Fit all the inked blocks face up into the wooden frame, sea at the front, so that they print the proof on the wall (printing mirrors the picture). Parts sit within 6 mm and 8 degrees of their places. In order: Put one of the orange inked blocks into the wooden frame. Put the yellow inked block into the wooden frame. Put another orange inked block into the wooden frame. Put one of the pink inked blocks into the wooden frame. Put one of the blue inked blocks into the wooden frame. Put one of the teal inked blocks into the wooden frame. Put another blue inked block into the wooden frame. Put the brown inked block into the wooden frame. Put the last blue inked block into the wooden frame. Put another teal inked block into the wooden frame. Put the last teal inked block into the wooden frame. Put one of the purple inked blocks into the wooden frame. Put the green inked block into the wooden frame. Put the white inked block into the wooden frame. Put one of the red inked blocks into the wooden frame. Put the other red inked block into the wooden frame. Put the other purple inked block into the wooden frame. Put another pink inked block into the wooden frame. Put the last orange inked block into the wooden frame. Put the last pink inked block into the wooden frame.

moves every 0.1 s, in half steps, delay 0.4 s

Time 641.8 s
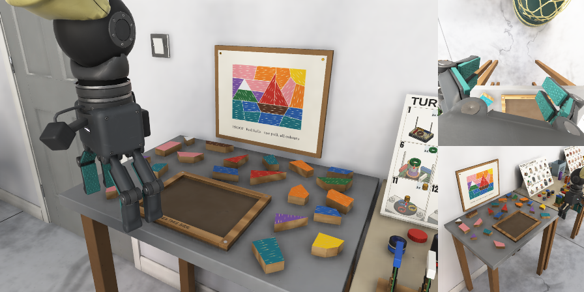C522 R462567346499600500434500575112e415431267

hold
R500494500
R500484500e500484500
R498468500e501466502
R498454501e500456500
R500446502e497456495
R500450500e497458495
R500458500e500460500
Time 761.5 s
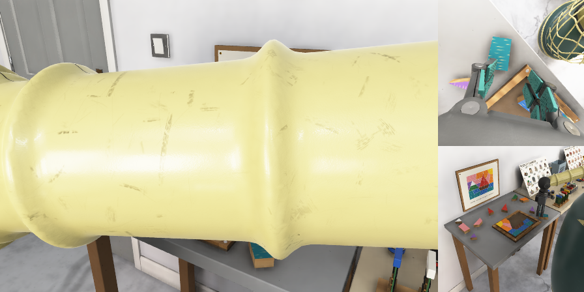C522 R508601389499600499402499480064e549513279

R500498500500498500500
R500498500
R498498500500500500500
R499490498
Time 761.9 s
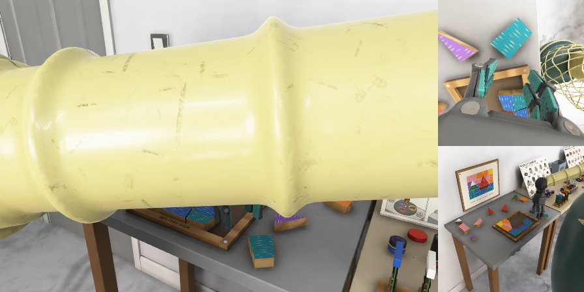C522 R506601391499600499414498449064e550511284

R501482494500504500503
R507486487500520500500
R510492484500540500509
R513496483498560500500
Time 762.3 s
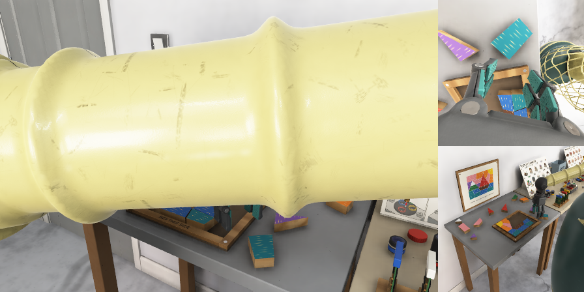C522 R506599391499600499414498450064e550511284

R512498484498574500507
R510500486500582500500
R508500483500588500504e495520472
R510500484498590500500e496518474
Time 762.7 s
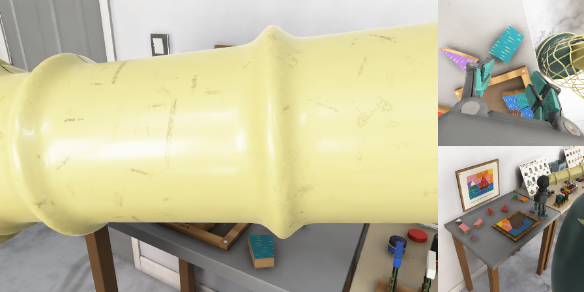C522 R509598388498600499401498483076e549513278

R510502486498588500500e497518481
R509502488498588500500
R510504486500588500500
R510506486500582500500
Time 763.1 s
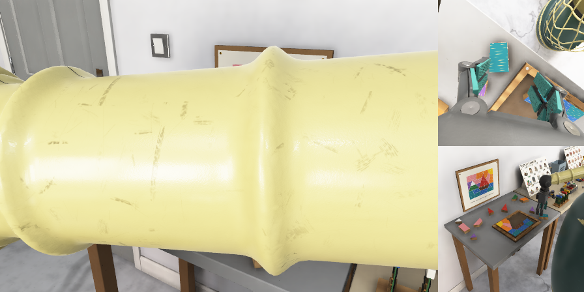C522 R511598384498600499409499541085e548517273

R507510487498574500500
R504512491498562500500
R503512495500546500500
R501512496500526498500
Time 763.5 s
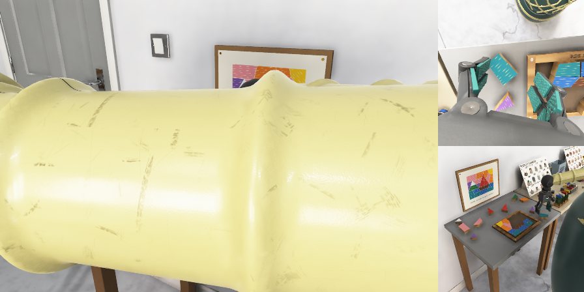C522 R514599381498600499459500591085e547521268

R500510500500512498500
hold
R498502500
R498500500500500500500
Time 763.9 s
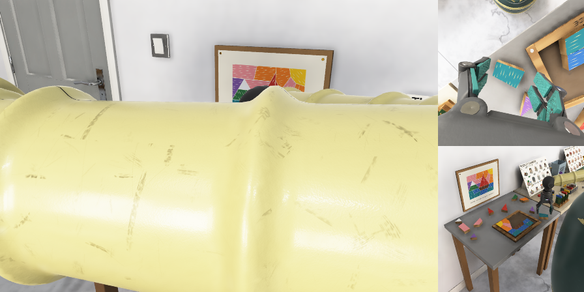C522 R514602380499600499487500599085e546522266

hold
hold
hold
hold
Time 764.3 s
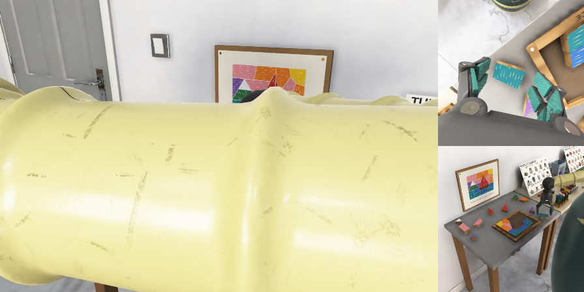C522 R514603380499600500489500599085e546522266

R500506498
R500512498
R500522498
R502528499
R502526500
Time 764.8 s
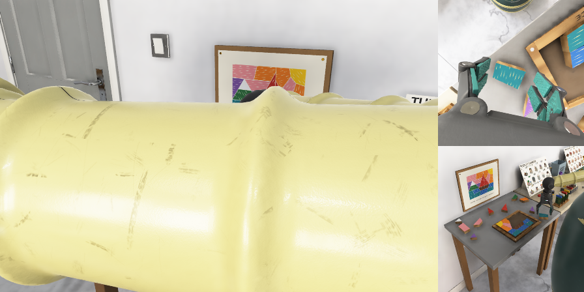C522 R514604380499600499489500599085e546522266

R500520502
R498516500
R498512500
hold
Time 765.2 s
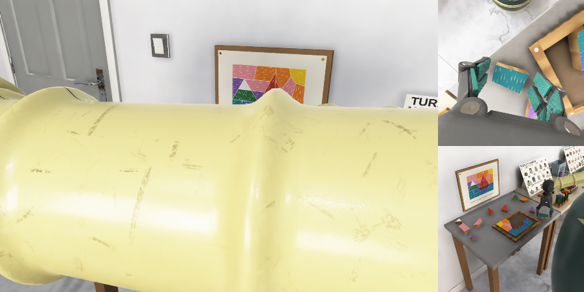C522 R515609379499600499489500599085e547522267

R498500500500502500478
R498500500
hold
hold
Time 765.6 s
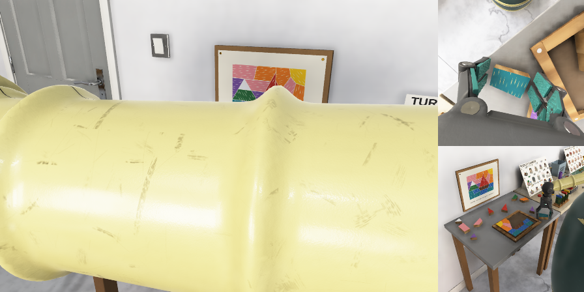C522 R515612379499600499489500599085e547522268

hold
hold
hold
hold
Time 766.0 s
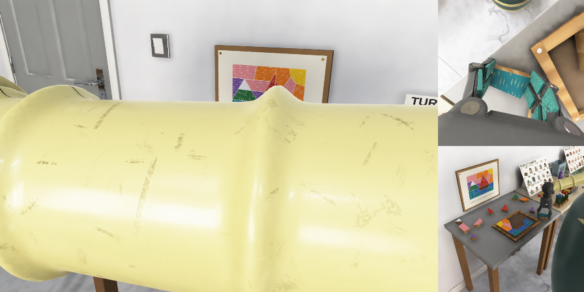C522 R515612379499600499490500600069e547522268

R500488500
R498474501500498500500
R494462509500488500500
R490456514500474500500
R485466519500448500500
R485478521500424500500
R484488523500410500500e508484533
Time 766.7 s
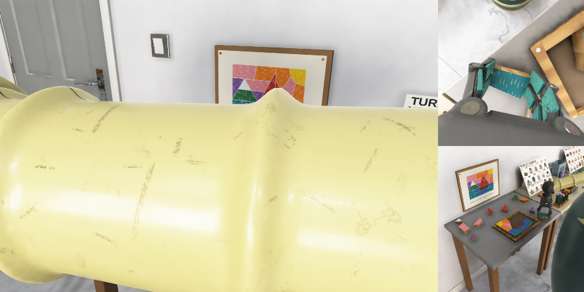C522 R514607380499600500486500599069e547522268

R484492523500406500500
R485496519500404500500
R485496519502404500500
R485498519502406500500
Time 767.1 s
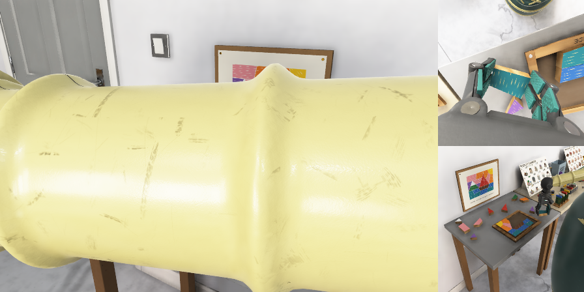C522 R512601384499600499445500584069e548518273

R485498519502406500500
R485500519502404500500e503490530
R485500519500404500500e504490532
R485500521500408500500e504486534
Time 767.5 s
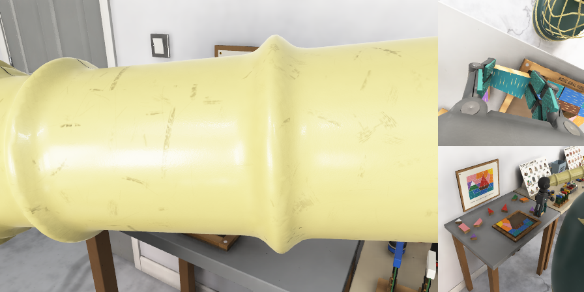C522 R509601388498600499403499525069e549513280

R484500523502414500500e502482533
R485502521502426500500e502486532
R485502519502444499500e503490530
R488504514500468500500e502494523
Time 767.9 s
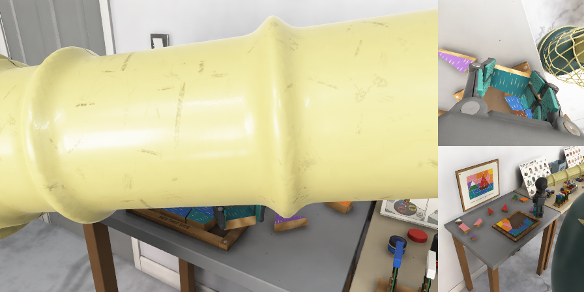C522 R506601392498600499411498455069e550510287

R491506510500486500500
R494504507
R495502503
R498500501500498500500
